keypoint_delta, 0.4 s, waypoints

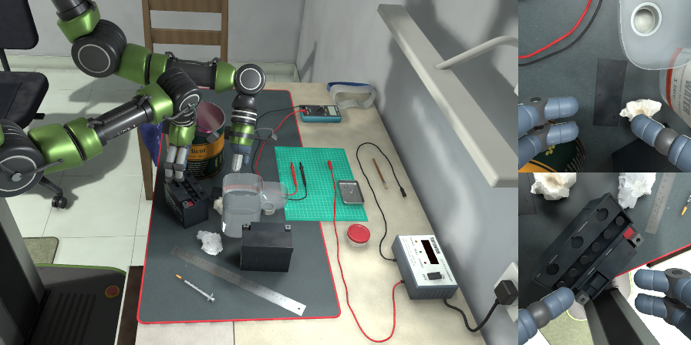R -137 741 787, -8 95 -30, -10 -31 -95, 48, tips 0 -34 130, 12 32 131, -12 32 131. L 7 778 851, 0 100 -1, -15 -1 -99, 42, tips 0 30 130, 12 -30 131, -12 -29 131. Base. Camera 862, 5 67 74, 100 -7 0

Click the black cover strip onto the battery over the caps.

R502483471496498520539515528t500500500i500500500m500500500 L498528499500501503499501495t500500500i500501499m500500500 B500500500
